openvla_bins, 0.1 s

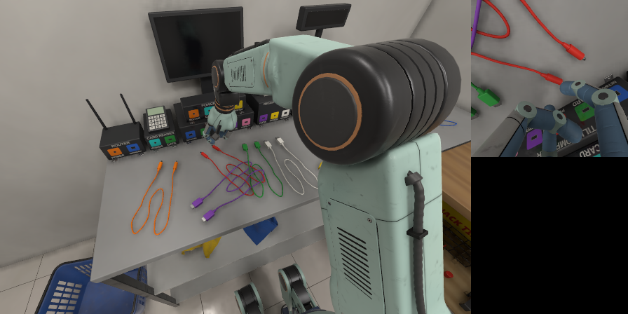R -58 -63 663, -17 56 81, -74 -62 27, 36, tips 0 28 102, 21 12 147, -21 12 147. Base. Head -21 47. Camera 490, 0 -68 -73

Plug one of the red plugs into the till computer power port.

128 129 129 128 128 128 64 128 128 128 128 128 128 128 128 128 128 128 128 128 128
